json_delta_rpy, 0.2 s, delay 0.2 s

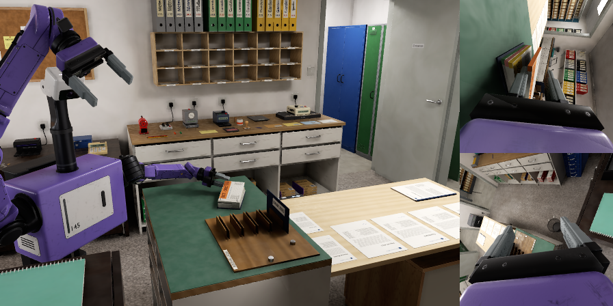R 419 -128 676, 73 13 -67, -19 -90 -38, 94. L 176 825 65, 94 26 -23, 25 -5 97, 36. Base. Camera 1065 -738 782, -46 84 -30, 88 48 -1

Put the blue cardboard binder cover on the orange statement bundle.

{"left": {"position": {"x": -12.8, "y": -4.2, "z": 7.6}, "rotation": {"roll": -0.6, "pitch": 2.0, "yaw": -0.1}}}
